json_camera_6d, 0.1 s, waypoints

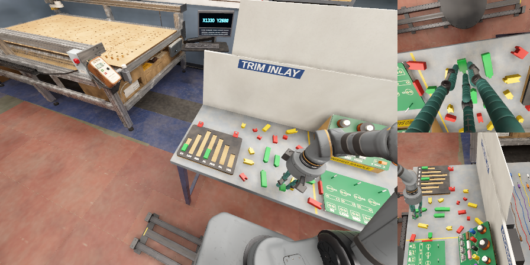R 367 220 645, -1 65 76, -98 16 -15, 27. Base. Camera 679, 0 -64 -77
{"arm": {"position": [0.367, 0.220, 0.645], "rotation": [0.219, 0.746, -0.629, -0.976, 0.163, -0.146], "gripper": 0.027}, "base": [0.000, 0.000, 0.000]}

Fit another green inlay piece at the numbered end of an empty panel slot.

{"arm": {"position": [0.367, 0.221, 0.646], "rotation": [0.225, 0.743, -0.630, -0.974, 0.167, -0.151], "gripper": 0.024}, "base": [0.000, 0.001, 0.000]}
